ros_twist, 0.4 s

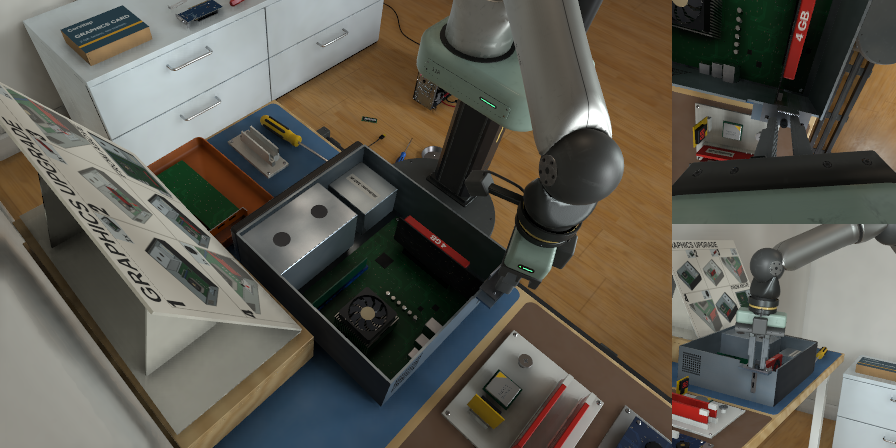R 532 392 106, 0 0 -100, -94 -33 0, 16. Camera 961 449 693, -44 -39 -81, -71 70 5

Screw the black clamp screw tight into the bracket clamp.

twist: {linear: {x: 0.000, y: -0.001, z: 0.000}, angular: {x: 0.00, y: 0.00, z: -0.01}}
gripper: {position: 0.001}
